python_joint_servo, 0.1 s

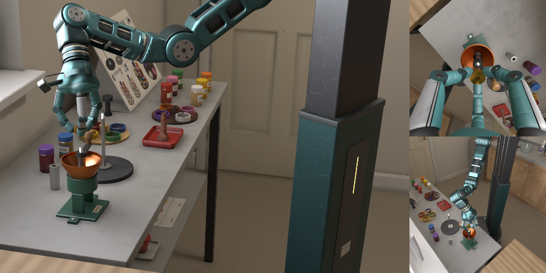R joints -60 46 67 43 -107 106, 281 491 214, -1 0 -100, 86 -51 -1, 22, tips 0 -19 151, 17 10 151, -18 10 151. Torso joints 751. Base. Camera -842 1385 774, 60 -71 -38, -76 -65 4
arm.servo_j([-1.045, 0.807, 1.163, 0.743, -1.866, 1.846])
arm.gripper.move(0.022)
arm.move_thumb(0.000, -0.019, 0.151)
arm.move_index(0.017, 0.010, 0.151)
arm.move_middle(-0.018, 0.010, 0.151)
torso.move(0.751)
base.move(0.000, 0.000, 0.000)

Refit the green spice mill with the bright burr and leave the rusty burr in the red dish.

arm.servo_j([-1.045, 0.797, 1.148, 0.738, -1.846, 1.828])
arm.gripper.move(0.008)
arm.move_thumb(0.000, -0.002, 0.142)
arm.move_index(-0.005, -0.003, 0.137)
arm.move_middle(0.004, -0.003, 0.137)
